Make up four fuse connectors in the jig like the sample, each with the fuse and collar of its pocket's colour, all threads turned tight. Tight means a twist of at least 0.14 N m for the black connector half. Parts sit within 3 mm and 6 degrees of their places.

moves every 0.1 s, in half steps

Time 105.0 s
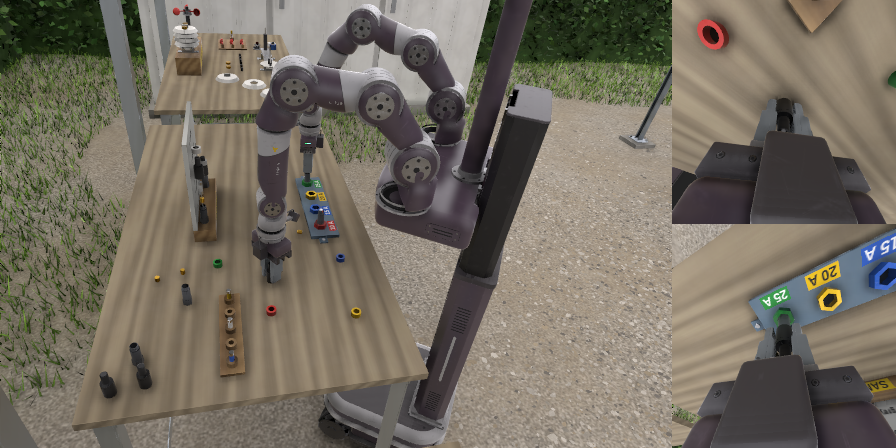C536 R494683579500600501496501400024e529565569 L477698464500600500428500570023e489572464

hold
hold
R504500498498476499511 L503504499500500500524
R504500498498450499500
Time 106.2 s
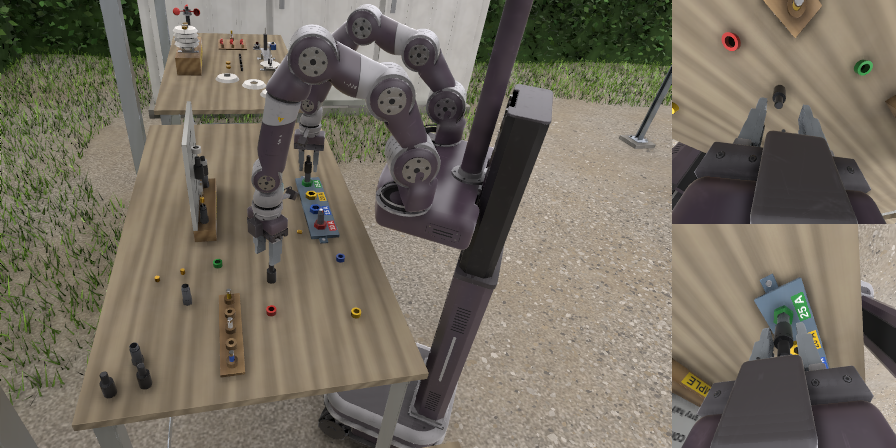C536 R494683579499600500600501507035e529565570 L473680464499600500432499573047e497557464

R502500501500388500500 L413464503499522497500
R500500500498388499500 L394496504499522497500
R500500500498388499500 L387516504500522500500
R502498501500388500500 L390524503501522503500
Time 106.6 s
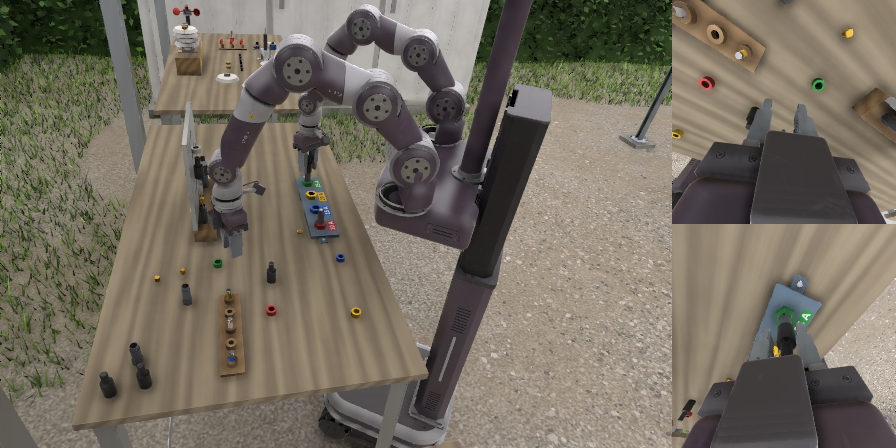C536 R494683579500600500561500579035e529566570 L450679464502600500445501584034e491562465

R504498500500388500500 L392528503501524503500
R504498500500388500500 L394528504501524503500
R503500499500388500500 L403528504501522503500
R502500501500390500500 L415526504500522504500
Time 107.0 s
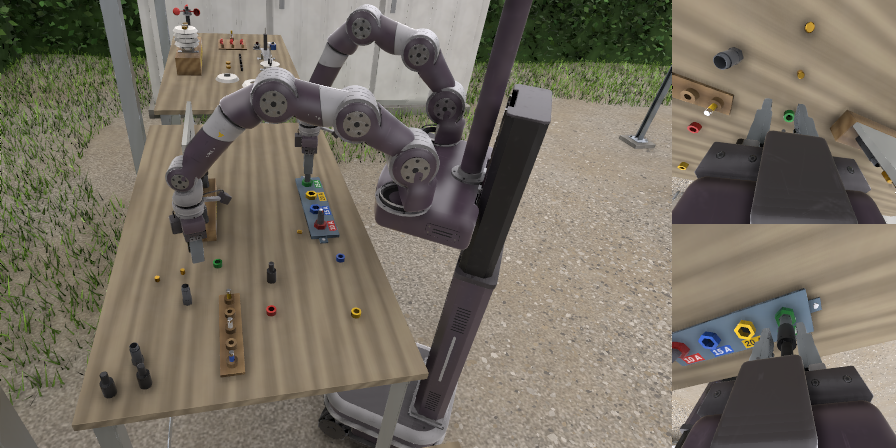C536 R494683579500600500483500598035e529566570 L429686465502600501460500592034e480578465

R503498499498390499500 L436524502500524504500
R504498500498388499500 L460520502499524502500
R503498502500388500500 L478514501499522502500
R503498502499388502500 L490510501501520503500
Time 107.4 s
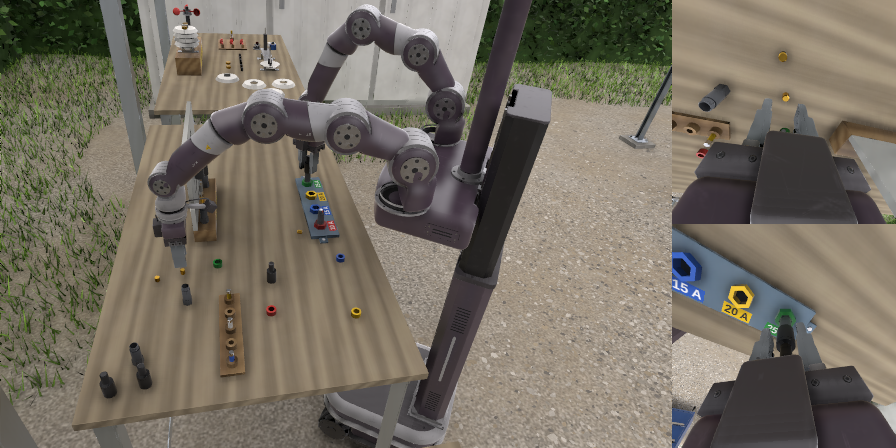C536 R494683579500600500416500554035e529566570 L420690465501600500476500597034e475589466

R503498499499388502500 L497504501501514503500
R503500499500396500500 L499500502
R502500501500434500500
hold
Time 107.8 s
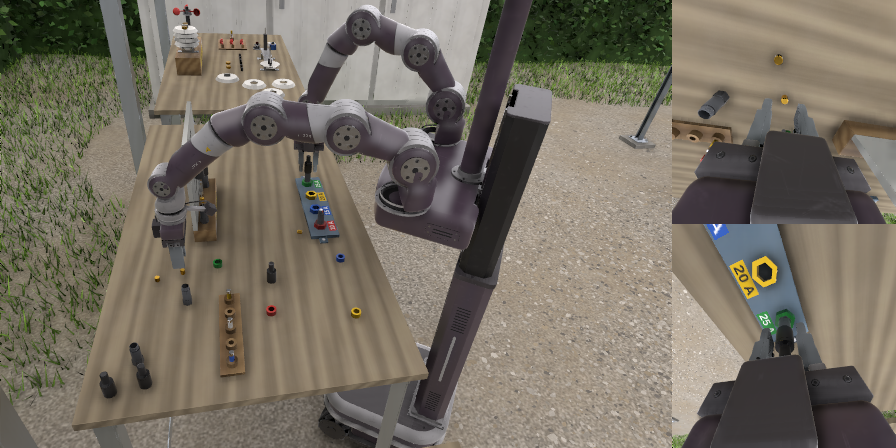C536 R494683579500600500400500496035e529566570 L420691465500600500481500598034e475591466

hold
R503498502500500500500
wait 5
R503498502 L503496502
hold
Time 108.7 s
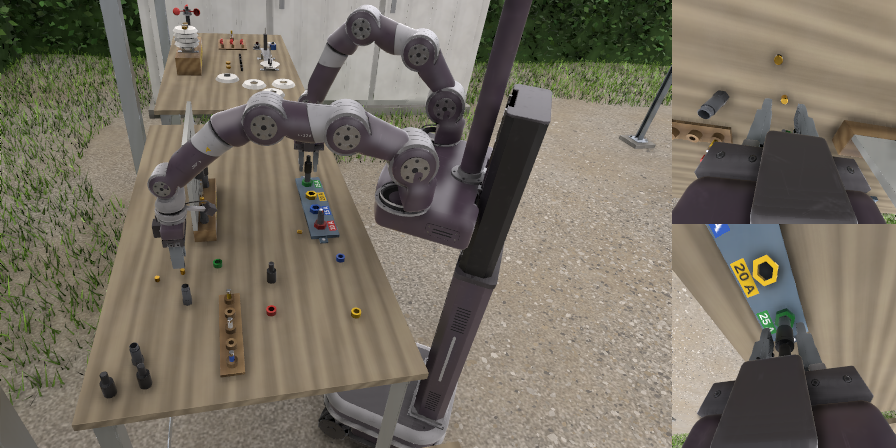C536 R494683579500600500400500496035e529566570 L420691465500600500480500598034e475590466

L503498502
hold
hold
R502500501500520500465 L505514503
R502500501500544500500 L507530504
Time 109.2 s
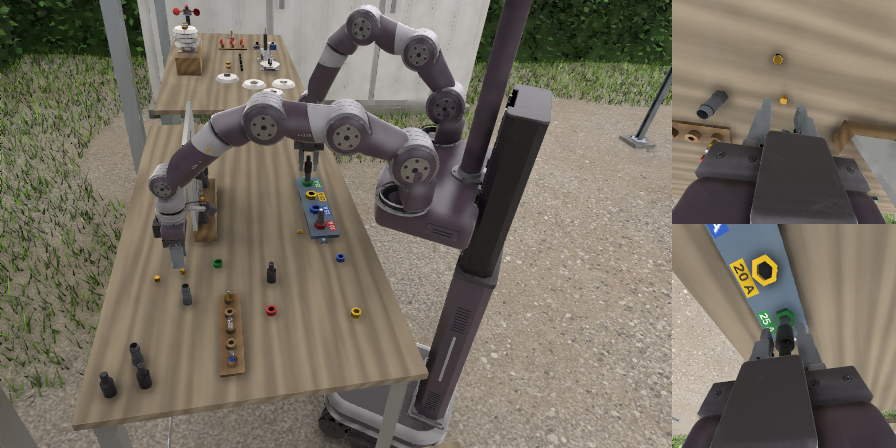C536 R494683579500600500400500506024e529566570 L420693466500600500480500598034e475593466

R502498501500572500500 L505540503
R503498499500592500500 L503540502
R504498500502602501500 L504526500
R504498500500602500500 L504508500500500500466
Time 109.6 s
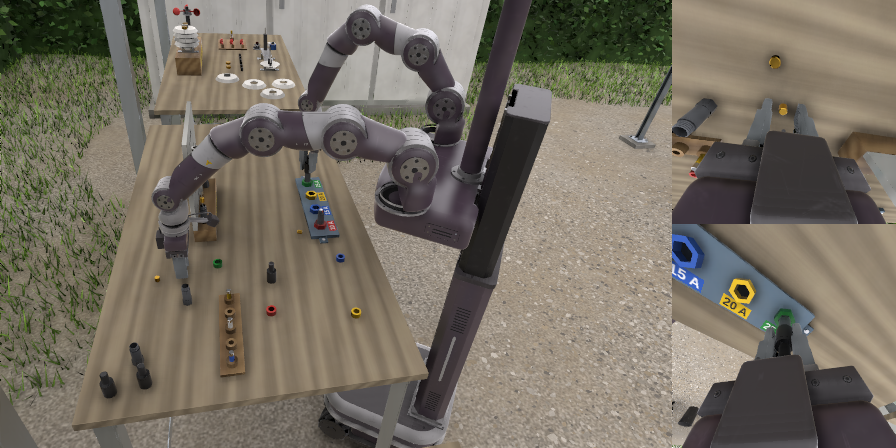C536 R494683579500600500420500560024e529566570 L420700466501600500480500598034e474597466

R504498500500602500500
R504498500501604498500
R504500500499604497500
R504500500498602499500 L502494501
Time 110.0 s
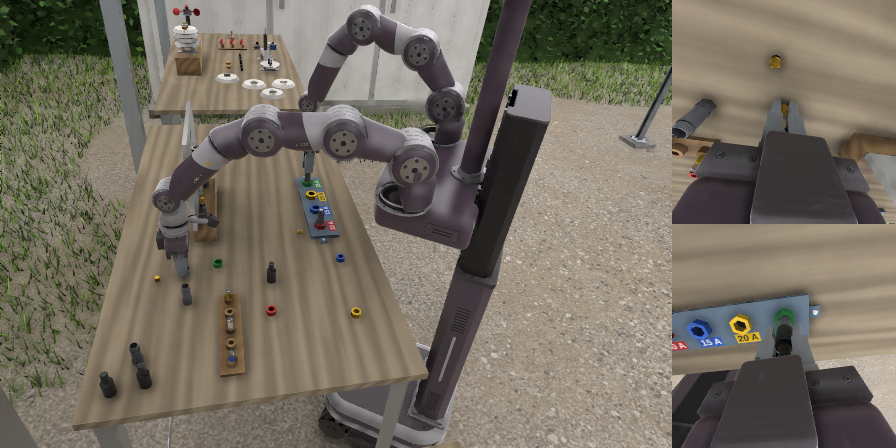C536 R494683579499600500484500599024e529566570 L421700466501600500480500598010e474598466

R507500500498602499500 L502482501
R505498499498604499500 L504464500
R505498499499604497500e490500501 L512446503e502480501
R506498497499602497500e492500502 L524432507e516436505
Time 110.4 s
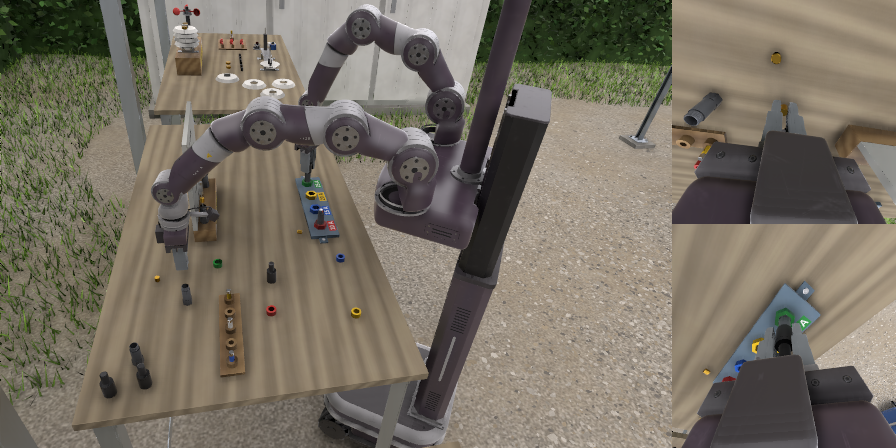C536 R494683579499600501557500582024e529565570 L421694466501600500480500598010e476593466

R506500497498602499500 L546432513
R506500497498604499500 L568440518
R506500497498604499500 L582454522
R505500499498604499500 L587464525
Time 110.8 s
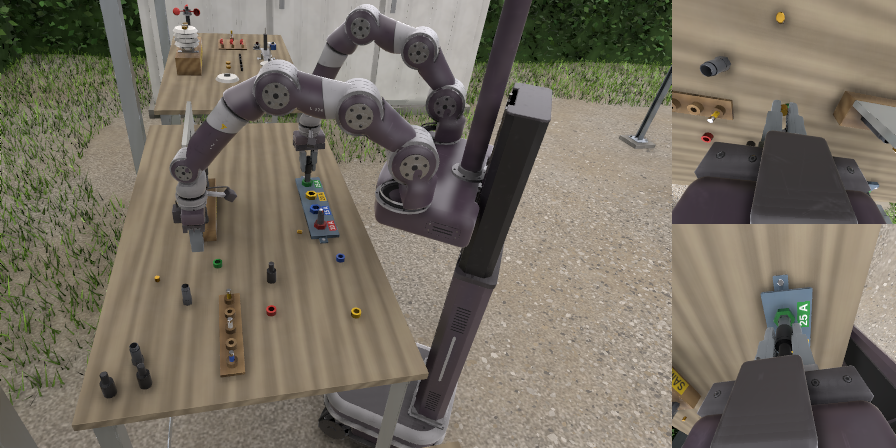C536 R494683579500600501598500519024e528565570 L433681470499600500480500598010e482573468

R504500498498602499500 L591474527
R504500498498602499500 L591478527
R505498496500602500500 L584484523
R505498496500604500500 L570492519
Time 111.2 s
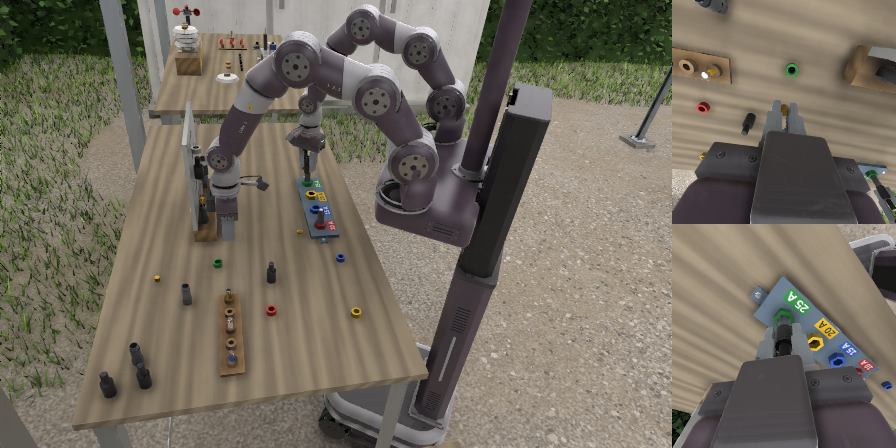C536 R494683579500600501578501438024e528566570 L453676476500600500480500598010e493560472

R504500498498604499500 L549500515
R502500497498604499500 L532504509
R502500497500602500500 L517504503
R502500497500594500500 L507502500
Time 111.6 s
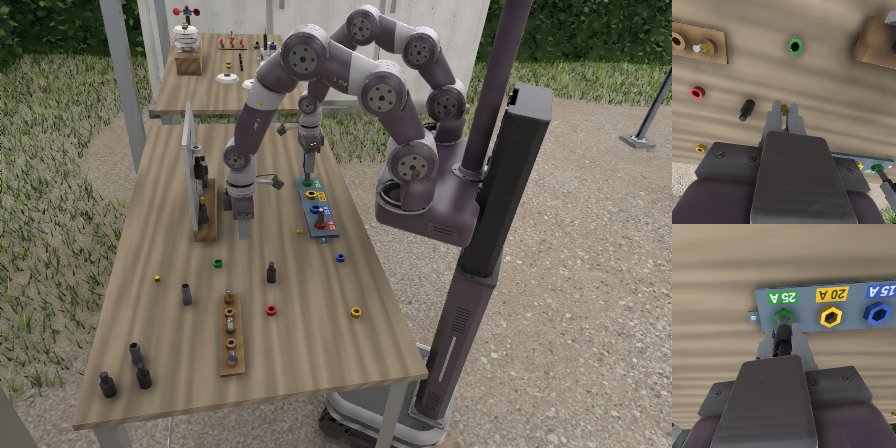C536 R494683579500600501523501403024e528566570 L459677478500600500480500598010e494559473

R504498498499560502500
R504498498497524501500
R502498497498504499500
hold
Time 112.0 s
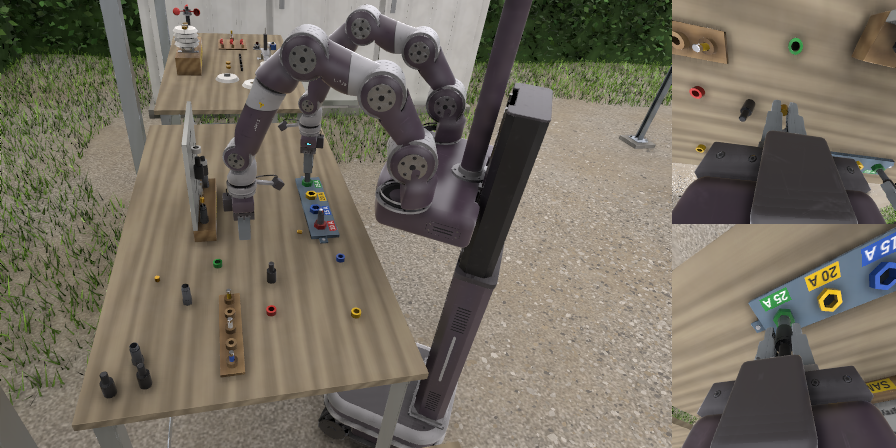C536 R494683579500600501495501400024e528566570 L459677477501600500480500598010e494559473

hold
hold
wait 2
L501500498
hold
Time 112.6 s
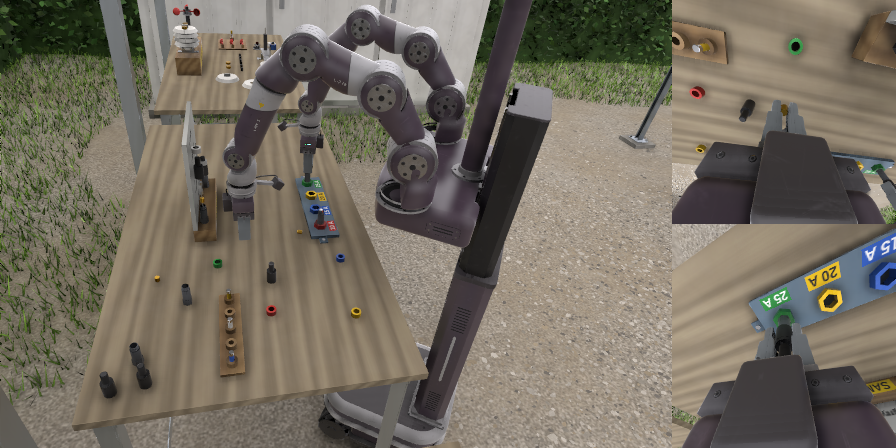C536 R494683579500600501495501400024e528566570 L459678477501600500480500598010e494559473

hold
L503498499
hold
R503500499497488501511
R503500499497466501500
R503498499498438499500
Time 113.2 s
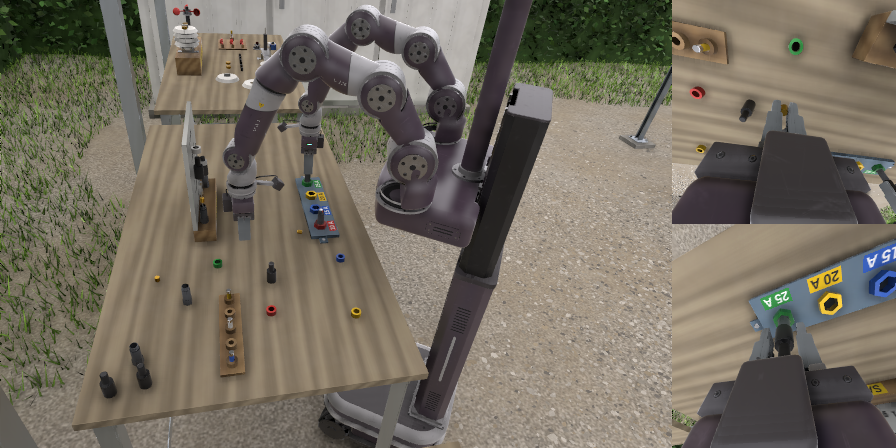C536 R494683579500600500506500400035e528566570 L459678477501600500480500598010e494559473

R503498499500412500500
R501498498499394502500
R503498499498390499500
R502498501500390500500
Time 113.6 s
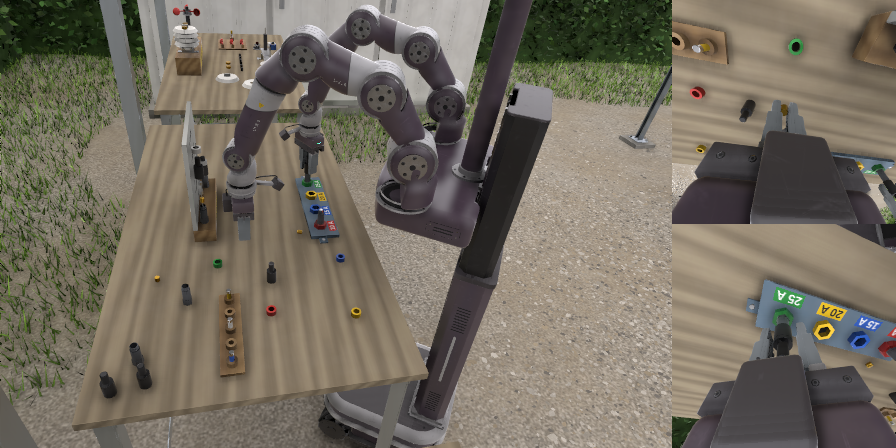C536 R494683579500600500571500430035e528566570 L459678477501600500480500598010e494560473

R502498501499390502500
R503498499498388499500
R503498499498388499500
R502498501500390500500
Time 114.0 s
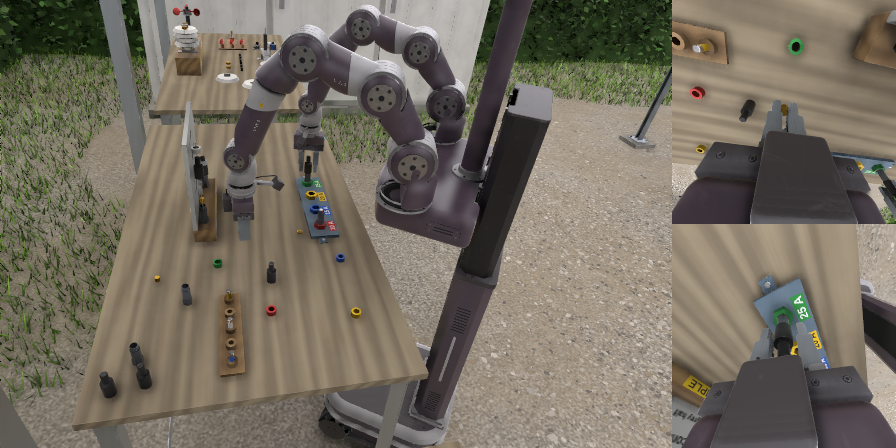C536 R494683579500600500600500505035e528566570 L459678477501600500480500598010e494560473

R502500501499390502500
R503500499499390502500
R503498499500390500500
R502498501500390500500
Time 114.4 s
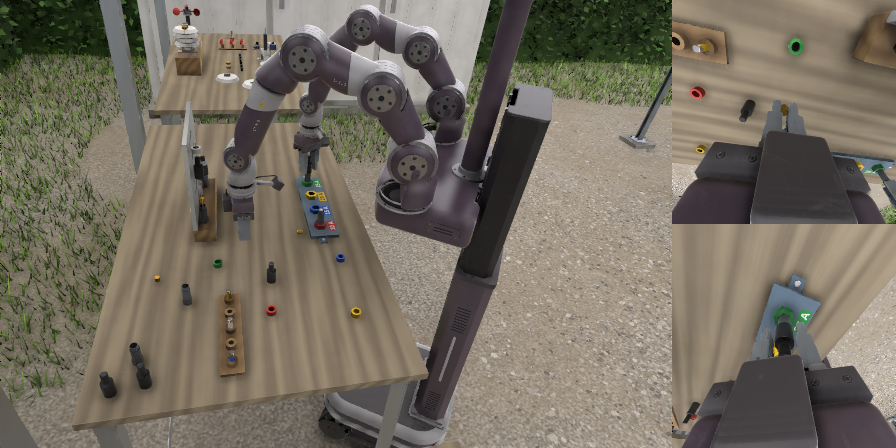C536 R494683579500600500564500576035e529566570 L459678477501600500480500598010e494560473

R502498501500390500500
R502498501500390500500
R503498499500388500500
R503498499500388500500
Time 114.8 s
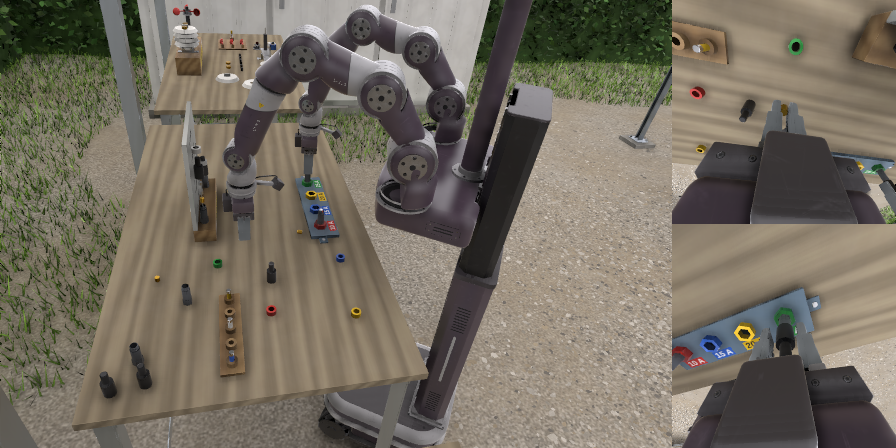C536 R494683579500600500487500599035e529566570 L459678477501600500480500598010e494560473

R503498499500390500500
R502498501500390500500
R502498501500390500500
R502498501498390499500
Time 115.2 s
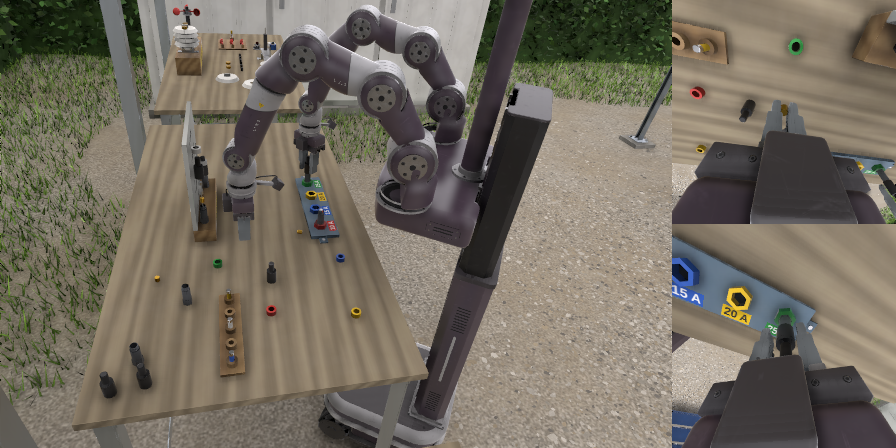C536 R494683579500600500419500558035e529566570 L459678477501600500480500598010e494560473

R503500499498390499500
R502500501500414500500
R502498501501458503500
R503498499499488502500
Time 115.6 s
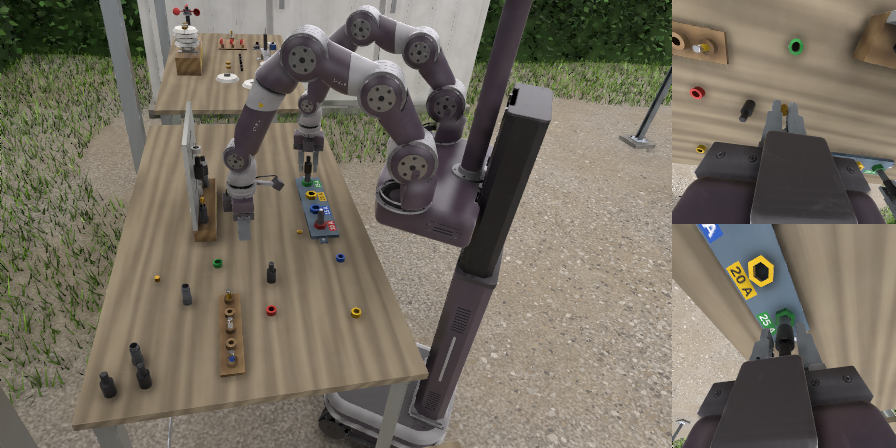C536 R494683579500600500400500503035e529566570 L459678477501600500480500598010e494560473

R503498499
hold
hold
R502498501502522501465
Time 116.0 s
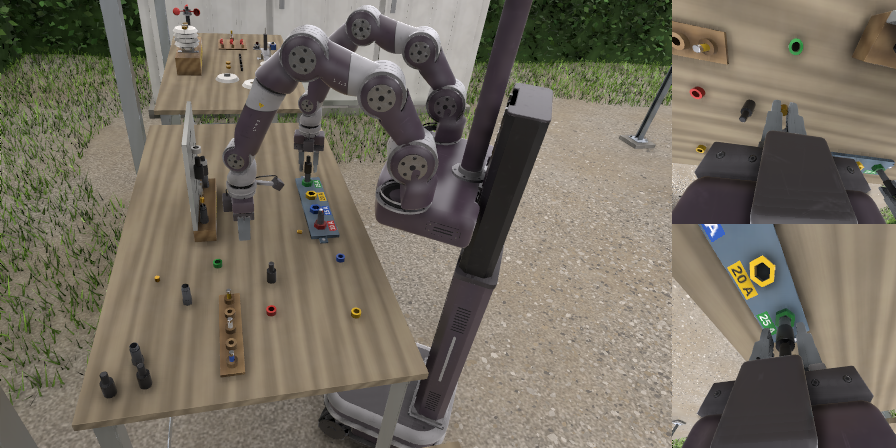C536 R494683579500600499400500504032e529566570 L459678477501600500480500598010e494560473

R502498501502548501500
R503498499500576500500
R503500499500598500500
R503500499500608500500
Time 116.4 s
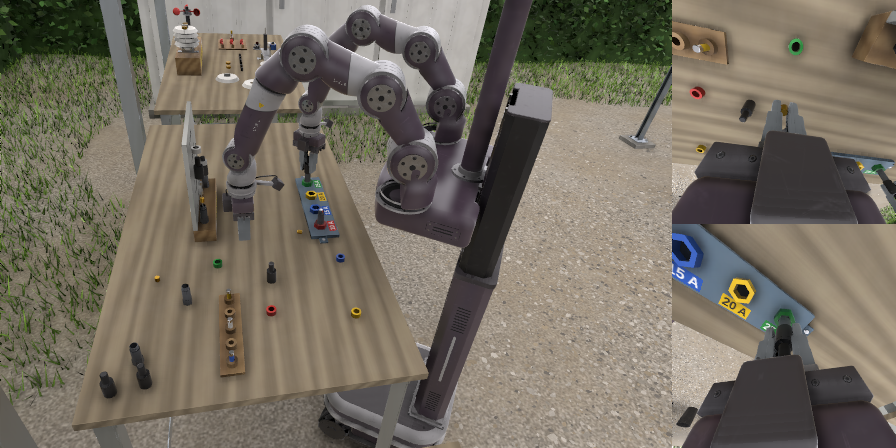C536 R494683579499600500420499560024e529566570 L459678477501600500480500598010e494560473

R504498500500610500500
R504498500499610497500
R504500500499610497500
R505500499501610498500
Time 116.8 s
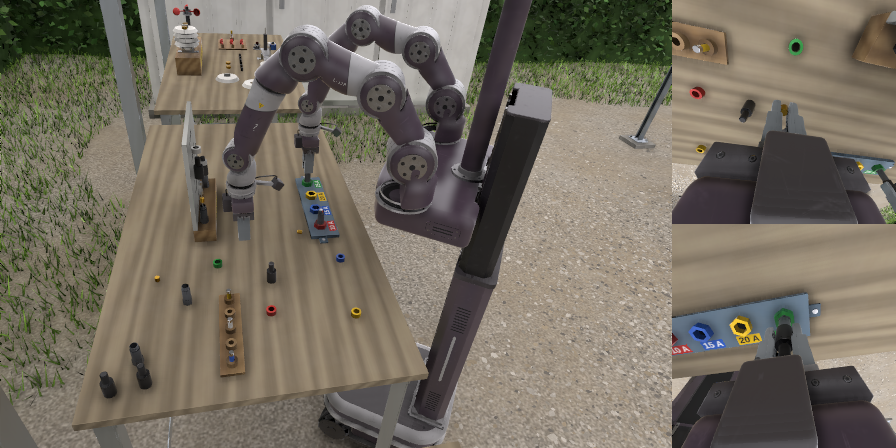C536 R494683579499600500489500599024e529566570 L459678477501600500480500598010e494559473

R505498499500610500500
R505498499498610499500
R505500499498610499500
R505500499499610497500
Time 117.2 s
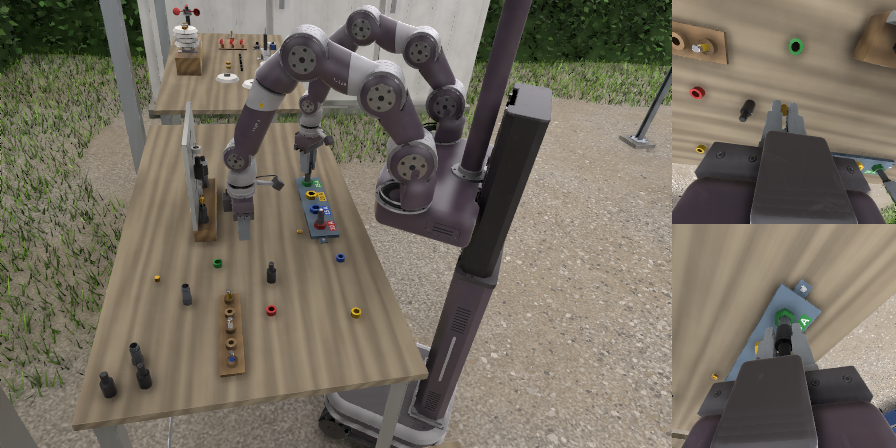C536 R494683579499600501573500569024e529566570 L459678477501600500480500598010e494559473

R505498499499610497500
R506500497498608499500
R506500497498608499500
R505500496498610499500
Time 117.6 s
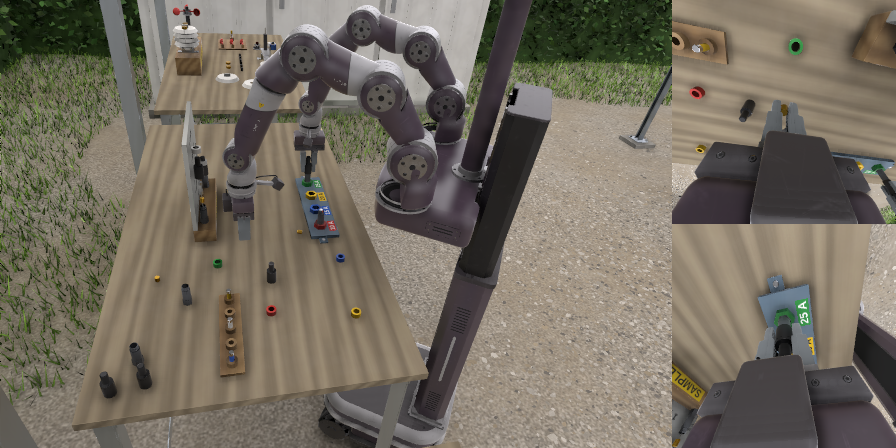C536 R494683579499600501600501505024e529566570 L459678477501600500480500598010e494559473

R505500496498610499500
R505498496498610499500
R504498498498610499500
R504500498498610499500
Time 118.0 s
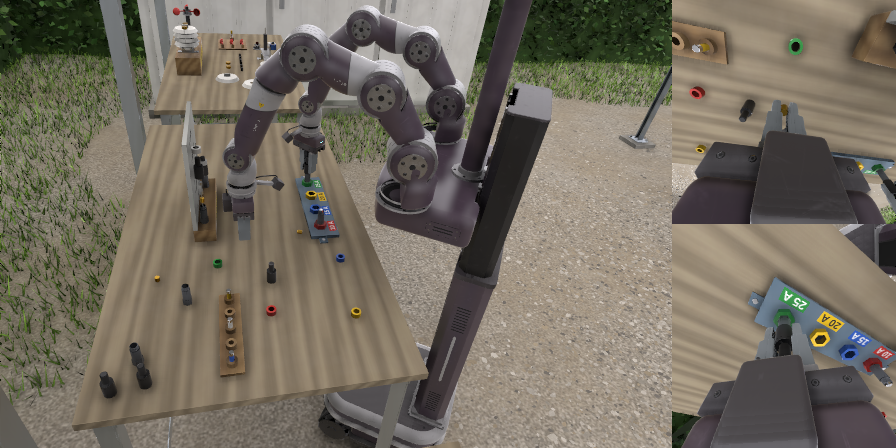C536 R494683579500600501572501430024e529566570 L459678477501600500480500598010e494559473

R504500498500610500500
R502500497500610500500
R502500497498604499500
R505500499498568499500
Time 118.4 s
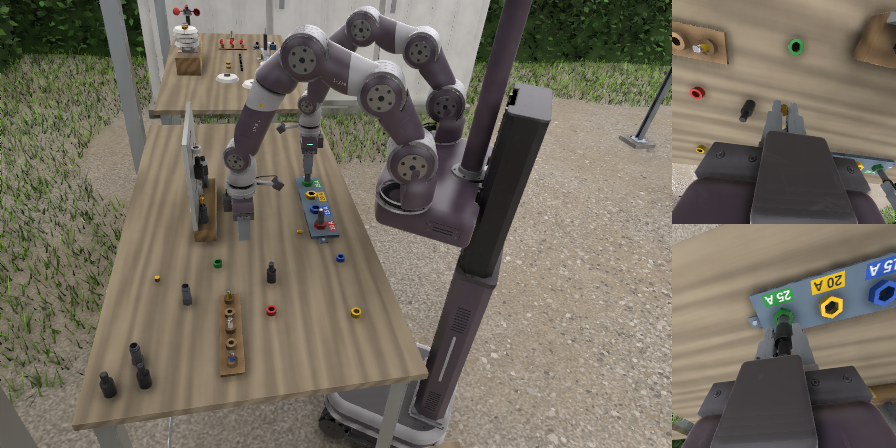C536 R494684579500600500505500400024e529567570 L459678477501600500480500598010e494559473

hold
R504498498500506500500
hold
hold
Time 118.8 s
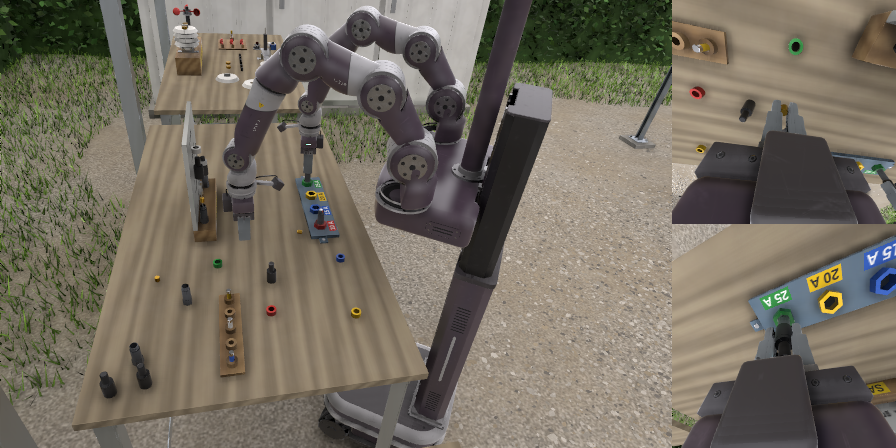C536 R494684579500600500500500400024e529566570 L459678477501600500480500598010e494559473

R504498498500476500500
R504498498500456500500
R504498498498466499500
R504500498498486499516
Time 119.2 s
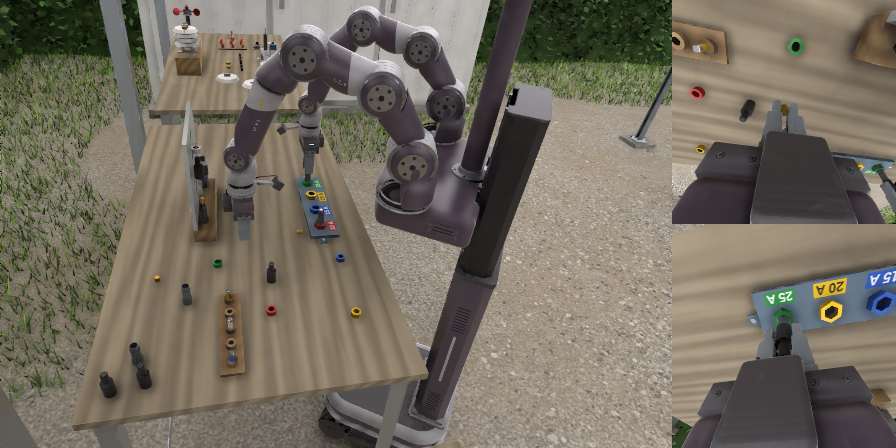C536 R494684579500600500521500402024e529566570 L459678477501600500480500598010e494559473

hold
R503498499
hold
R502496501
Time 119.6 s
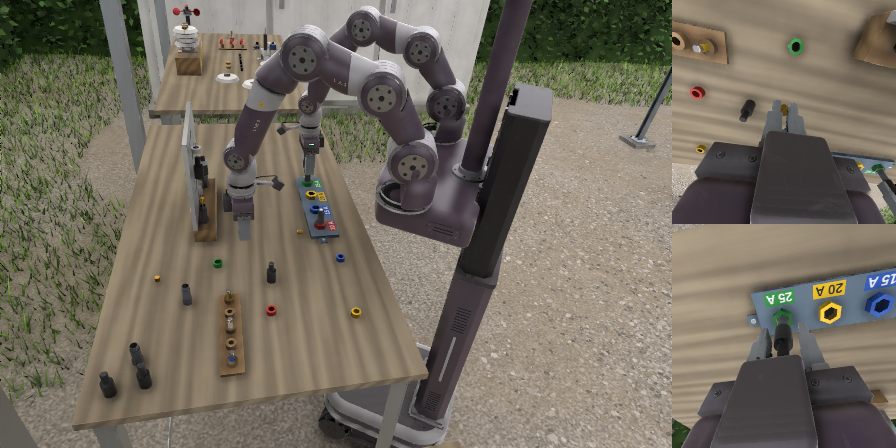C536 R494684579500600500522500402040e529567570 L459678477501600500480500598010e494560473

R502480501
R502460501
R503436499
R503418499500498500482
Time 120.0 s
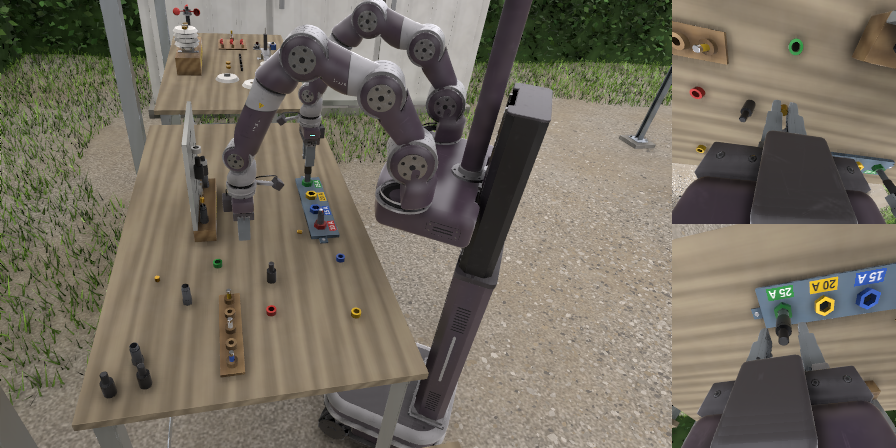C536 R494673579500600500522500402040e532561569 L459678477501600500480500598010e494560473

R505406491500490500500
R506406478500480500500
R513434445500474500500
R520470413499472497500
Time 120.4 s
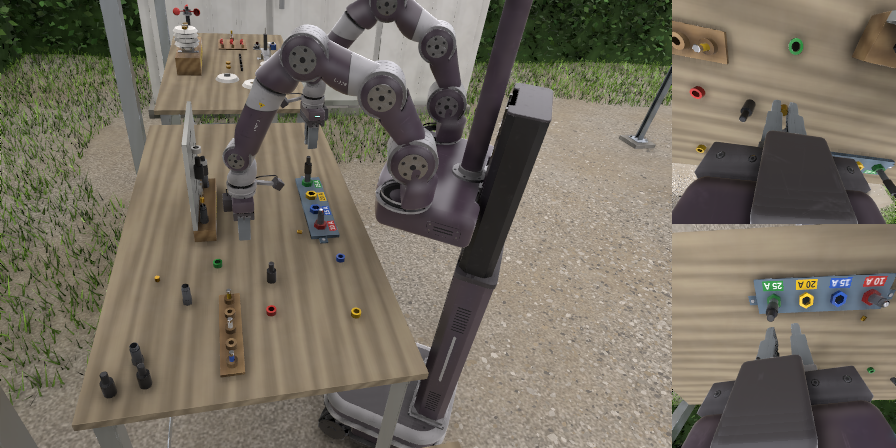C536 R496658571499600501536501407022e541549563 L459678477501600500480500598010e494560473

R522500397499472497500
R522518395498472499500
R523526396498472499500
R523530396498474499500
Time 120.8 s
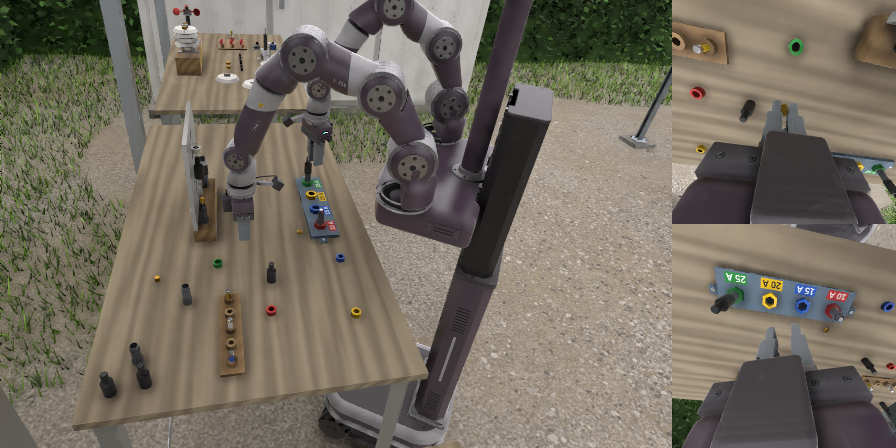C536 R500661548500600501554501416022e542548552 L459678477501600500480500598010e494560473

R522530397497474501500
R524532398497472501500
R523532407498472499500
R518530420500472500500
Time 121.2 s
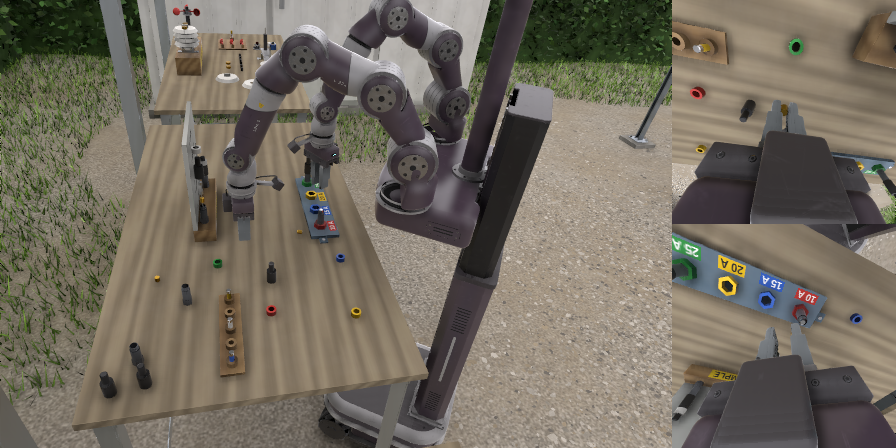C536 R504668528500600501570500428022e541552540 L459678477501600500480500598010e494560473

R513526441497472501500
R512522459497474501500
R509516477497474501500
R506510490498474499500
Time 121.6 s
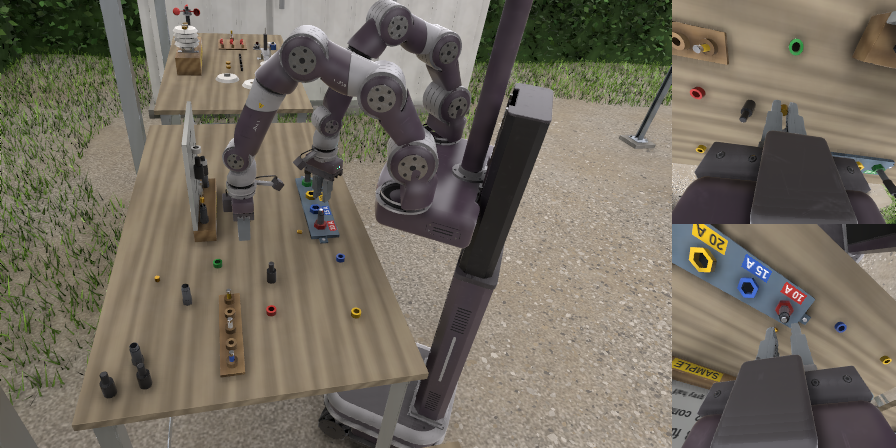C536 R506672520500600500582500443022e540555533 L459678477501600500480500598010e494560473

R504506498498484499500
R503502499
hold
hold
hold
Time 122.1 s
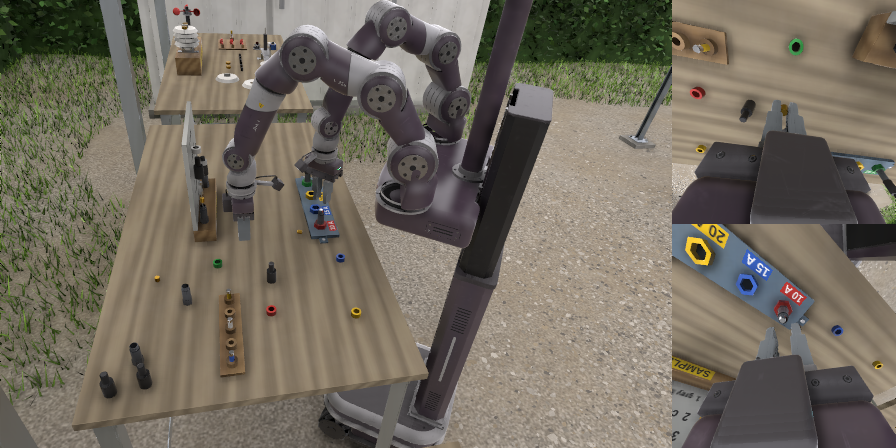C536 R506673520501600500585500447022e539556533 L459678477501600500480500598010e494560473

R504516505500500500492
R505536507
R503542506
R502536504
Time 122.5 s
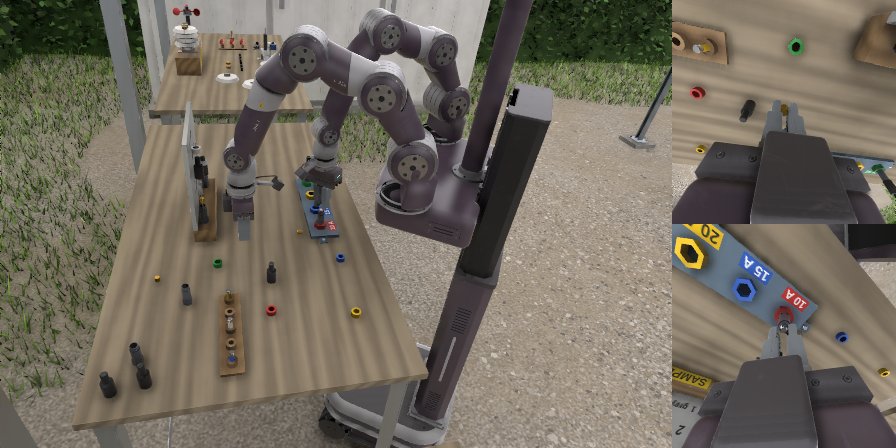C536 R506680521501600500585499447014e536560532 L459678477501600500480500598010e494560473

R503526502
R504516500
R504508500
hold
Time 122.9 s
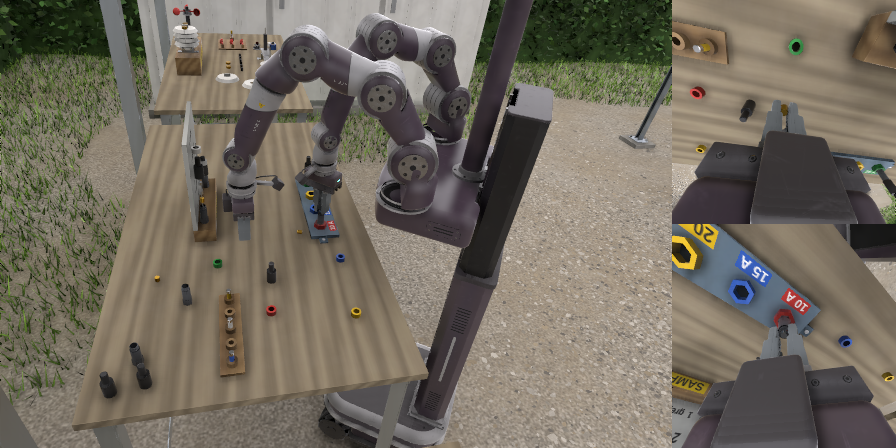C536 R506683521500600500585500447014e534563532 L459678477501600500480500598010e494560473

hold
hold
R503502502
R503500502500500500486
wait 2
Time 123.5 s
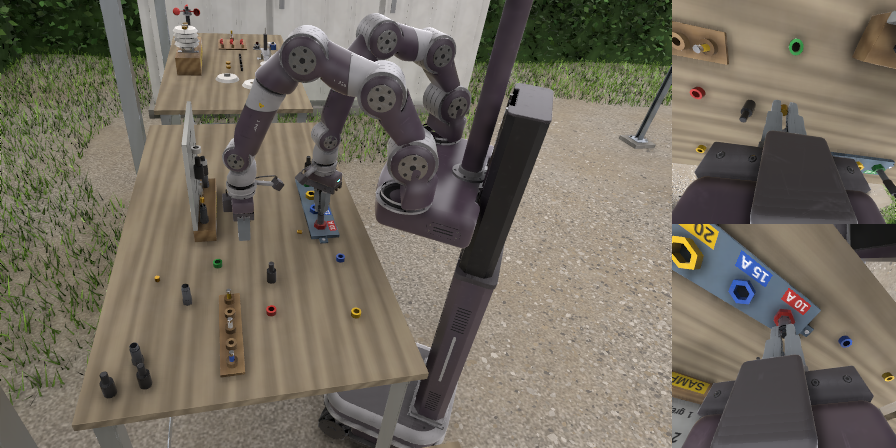C536 R506683521500600500585500447009e534563532 L459678477501600500480500598010e494560473

hold
hold
R502494501
R502486501
R503474502
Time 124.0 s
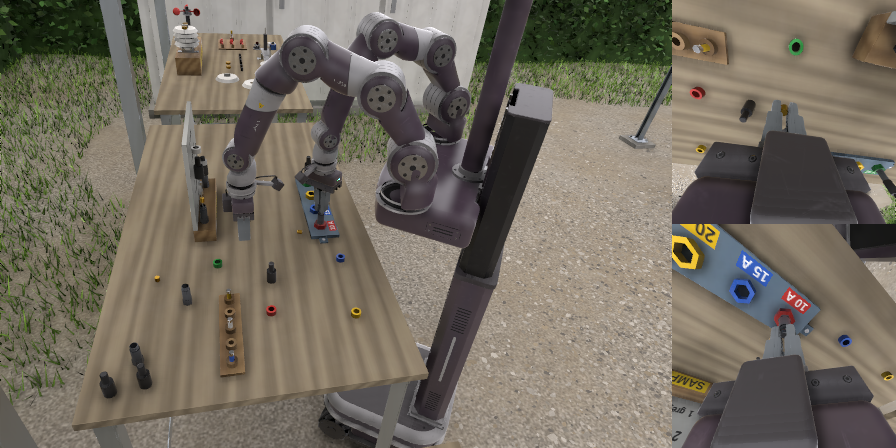C536 R506682521500600500585500447009e535562532 L459678477501600500480500598010e494560473

R504466500
R503460499
R502460501
R502468501
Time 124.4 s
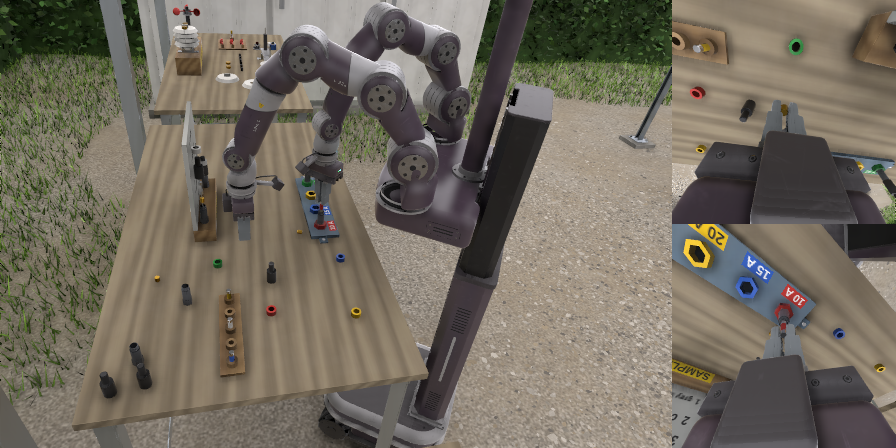C536 R506674521500600500585500447008e539557533 L459678477501600500480500598010e494560473

R502478501
hold
R502496501
hold
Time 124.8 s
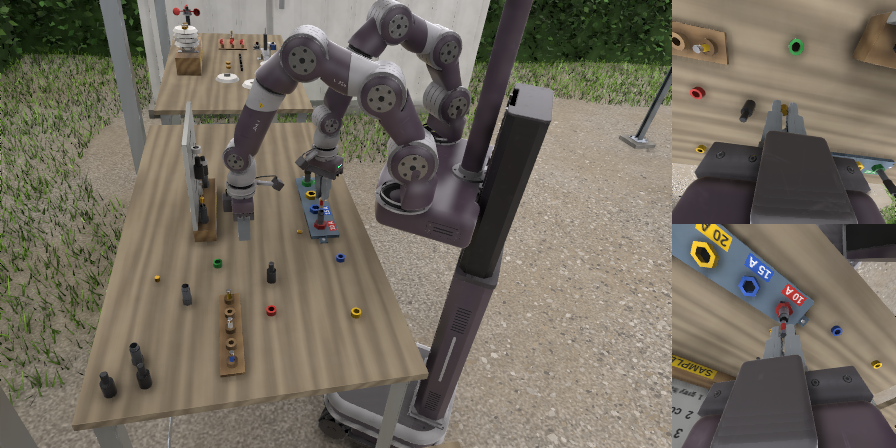C536 R506672521501600500585500447008e540555534 L459678477501600500480500598010e494560473

hold
R502494517499488502500 L518498513
R501488538499478502500 L532498528499500502500
R499482562500474500500 L550496545
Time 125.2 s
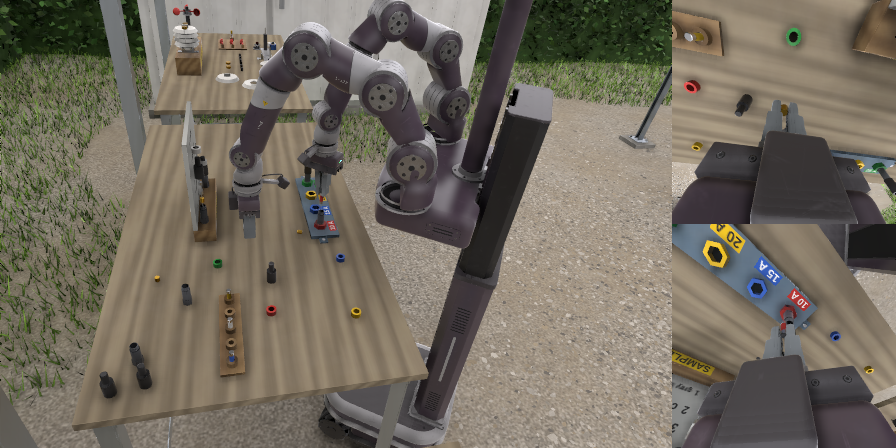C536 R506670526500600500590500457008e540554536 L463678481500600500480500598010e495559475

R498478580500474500500 L566498557
R497476593502474501500 L575498566
R496474599502472501500 L584498571
R497472602503472499500 L587498573
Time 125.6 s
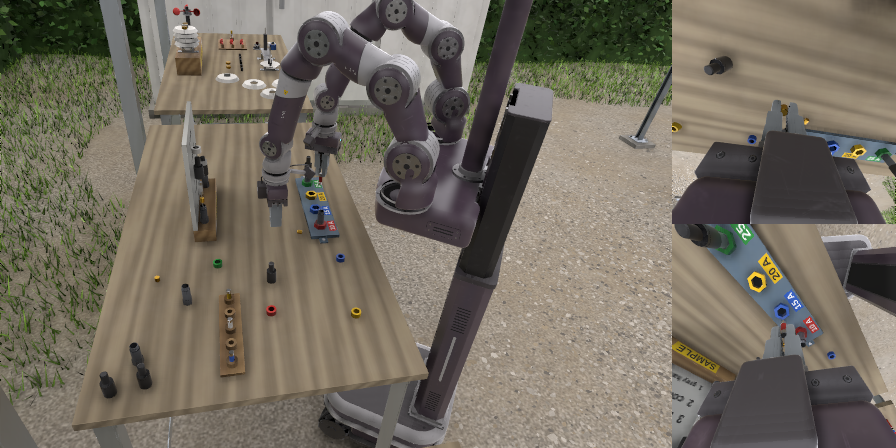C536 R505665546500600499597500476008e542550548 L479678495499600499480501598010e502555485

R496470604503474499500 L587498573
R496472604503474499500 L586500575
R495474601502472501500 L587500573
R495480592502472501500 L579502567
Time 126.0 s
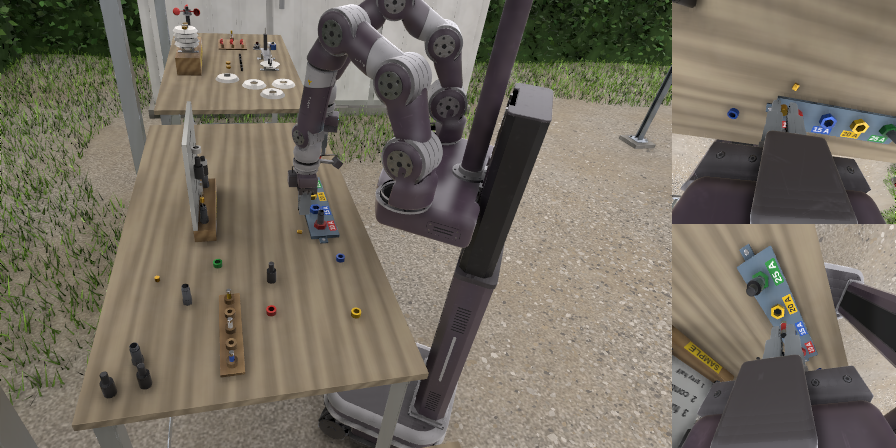C536 R503659567499600499600501496008e545547560 L497678510499600499480501598010e512553497

R497486577503474499500 L570504559
R499494555501474498500 L553508544
R498500536500474500500 L539508529
R500504516502474501500 L523508516
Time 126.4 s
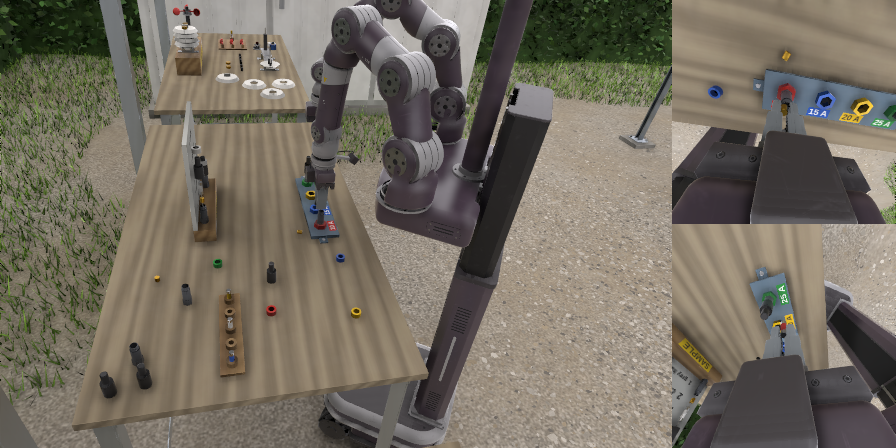C536 R503659578500600499599500515008e545547566 L507679519499600499480501598010e519554505

R500504504502474501500 L512508507503500499500
hold
R501498498500496500500 L502502501
hold
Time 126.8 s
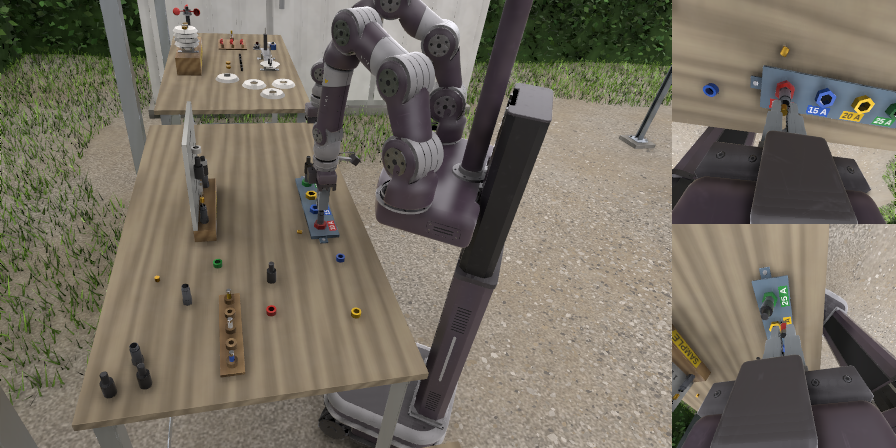C536 R503659579500600500597500524008e545548567 L508681520500600500480500598010e519555506

hold
hold
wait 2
R500498496
hold
